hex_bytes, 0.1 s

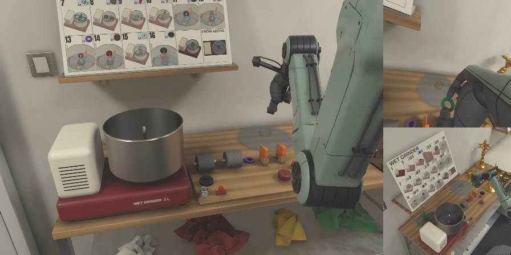R 251 350 856, -17 98 11, 37 -4 93, 14, tips 23 33 129, 24 78 131, 8 54 76, -14 51 68. Base. Camera 562, -1 43 90, 100 3 0

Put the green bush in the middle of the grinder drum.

8F57547C580F8037A4FFF800800800800800800800800800800800800800800800
